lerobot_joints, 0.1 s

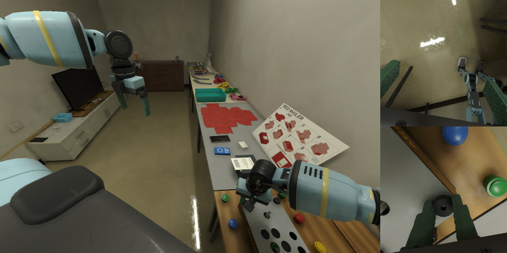R joints 97 18 -110 90 -97 67 -109, 451 -61 71, 0 0 -100, -7 100 0, 23. L joints -6 125 25 100 122 -85 22, 419 425 413, 0 0 -100, 0 -100 0, 110. Torso joints 489. Base. Camera 129 39 647, 72 37 -59, 45 -89 0
{"right_j1.pos": 97.3, "right_j2.pos": 17.8, "right_j3.pos": -110.3, "right_j4.pos": 90.0, "right_j5.pos": -97.1, "right_j6.pos": 67.4, "right_j7.pos": -109.1, "right_grip.pos": 21, "left_j1.pos": -6.0, "left_j2.pos": 125.2, "left_j3.pos": 25.0, "left_j4.pos": 99.5, "left_j5.pos": 122.2, "left_j6.pos": -85.1, "left_j7.pos": 22.2, "left_grip.pos": 100, "t1.pos": 488.7, "forward.pos": 0.0, "left.pos": 0.0, "turn_left.pos": 0.0}

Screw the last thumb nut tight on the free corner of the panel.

{"right_j1.pos": 96.1, "right_j2.pos": 18.1, "right_j3.pos": -108.7, "right_j4.pos": 89.9, "right_j5.pos": -98.3, "right_j6.pos": 68.6, "right_j7.pos": -80.8, "right_grip.pos": 17, "left_j1.pos": -6.1, "left_j2.pos": 125.2, "left_j3.pos": 25.0, "left_j4.pos": 99.4, "left_j5.pos": 122.2, "left_j6.pos": -85.1, "left_j7.pos": 22.1, "left_grip.pos": 100, "t1.pos": 488.7, "forward.pos": 0.0, "left.pos": 0.0, "turn_left.pos": 0.0}
